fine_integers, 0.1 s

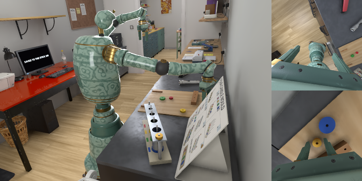R 553 -554 27, -2 -1 -100, -97 -26 2, 46. L 474 111 368, 0 0 -100, 0 -100 0, 110. Base. Camera -294 -1334 569, 38 84 -38, 89 -44 -8
55282,-55373,2742,24797,-18991,-93,4557,47397,11060,36793,-31415,-14,12,11000,0,0,0

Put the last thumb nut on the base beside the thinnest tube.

55228,-55425,2764,24799,-18985,-88,557,47382,11058,36794,-31416,-13,4,11000,-8,-4,4
